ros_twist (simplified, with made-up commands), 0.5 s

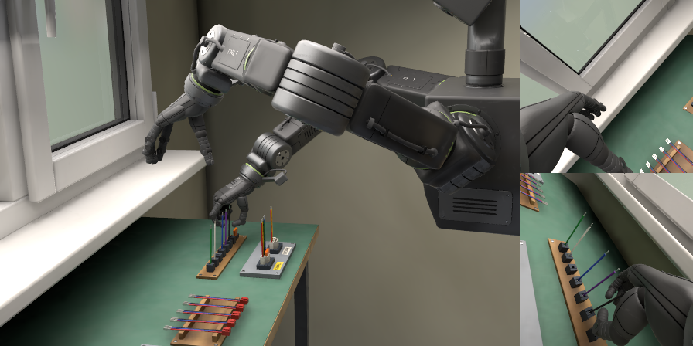R 594 -79 52, 10 7 -99, 70 70 12, 8, tips 14 25 90, 15 54 91, 5 36 62, -8 34 56, -18 33 50. L 509 254 293, 0 0 -100, -100 0 0, 81, tips 13 10 103, 18 -89 104, 3 -90 105, -11 -90 102, -24 -88 86. Base. Camera -51 1232 546, 38 -89 -24, -92 -39 -3

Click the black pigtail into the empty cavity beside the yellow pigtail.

right_twist: {linear: {x: -0.001, y: 0.001, z: 0.001}, angular: {x: 0.02, y: -0.01, z: 0.00}}
right_gripper: {position: 0.000}
right_thumb: {thumb_x: 0.000, thumb_y: 0.010, thumb_z: 0.000}
right_index: {index_x: 0.000, index_y: -0.012, index_z: 0.000}
right_middle: {middle_x: 0.000, middle_y: 0.000, middle_z: 0.000}
right_ring: {ring_x: 0.000, ring_y: 0.000, ring_z: 0.000}
right_little: {little_x: 0.000, little_y: 0.000, little_z: 0.000}
left_twist: {linear: {x: 0.000, y: 0.000, z: 0.000}, angular: {x: 0.00, y: 0.00, z: 0.00}}
left_gripper: {position: 0.081}
left_thumb: {thumb_x: 0.000, thumb_y: 0.000, thumb_z: 0.000}
left_index: {index_x: 0.000, index_y: 0.000, index_z: 0.000}
left_middle: {middle_x: 0.000, middle_y: 0.000, middle_z: 0.000}
left_ring: {ring_x: 0.000, ring_y: 0.000, ring_z: 0.000}
left_little: {little_x: 0.000, little_y: 0.000, little_z: 0.000}
cmd_vel: {linear: {x: 0.000, y: 0.000}, angular: {z: 0.000}}
